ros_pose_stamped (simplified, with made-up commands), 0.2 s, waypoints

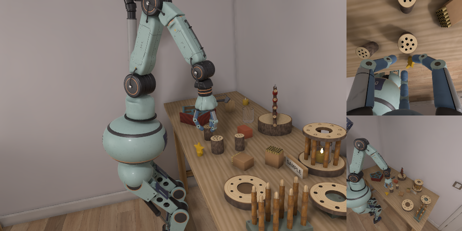R 256 -215 123, 1 0 -100, -58 -82 -1, 40, tips 0 -28 146, 24 14 147, -24 14 146. Base. Camera 93 -1233 584, 1 94 -35, 99 -6 -12
pose: {position: {x: 0.2556, y: -0.2149, z: 0.1226}, orientation: {x: -0.953, y: 0.303, z: -0.005, w: 0.003}}
gripper: {position: 0.0398}
thumb: {thumb_x: 0.0000, thumb_y: -0.0277, thumb_z: 0.1464}
index: {index_x: 0.0243, index_y: 0.0141, index_z: 0.1470}
middle: {middle_x: -0.0240, middle_y: 0.0141, middle_z: 0.1464}
base: {forward: 0.0000, left: 0.0000, turn_left: 0.000}

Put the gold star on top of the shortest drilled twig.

pose: {position: {x: 0.2238, y: -0.2254, z: 0.1079}, orientation: {x: -0.929, y: 0.371, z: 0.000, w: -0.002}}
index: {index_x: 0.0248, index_y: 0.0141, index_z: 0.1465}
middle: {middle_x: -0.0239, middle_y: 0.0142, middle_z: 0.1464}
base: {forward: 0.0000, left: -0.0002, turn_left: 0.000}
